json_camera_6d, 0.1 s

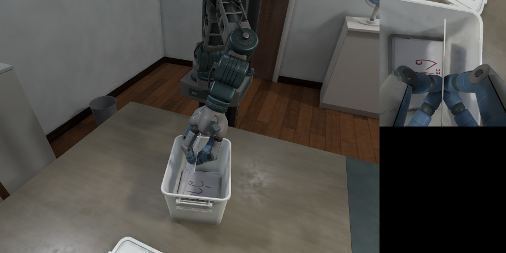R 13 93 681, -34 88 32, -65 -47 60, 1, tips 0 -9 153, 11 0 152, 0 11 152, -10 0 151. Camera 641, -1 -80 -60
{"arm": {"position": [0.013, 0.093, 0.681], "rotation": [-0.679, 0.005, -0.735, -0.649, -0.472, 0.596], "gripper": 0.001, "thumb": [0.000, -0.009, 0.153], "index": [0.011, 0.000, 0.152], "middle": [0.000, 0.011, 0.152], "ring": [-0.010, 0.000, 0.151]}}

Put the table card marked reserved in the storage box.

{"arm": {"position": [0.011, 0.128, 0.703], "rotation": [-0.680, 0.046, -0.732, -0.650, -0.501, 0.571], "gripper": 0.000, "thumb": [0.000, 0.010, 0.139], "index": [-0.009, -0.009, 0.139], "middle": [0.000, -0.005, 0.142], "ring": [0.014, 0.000, 0.132]}}
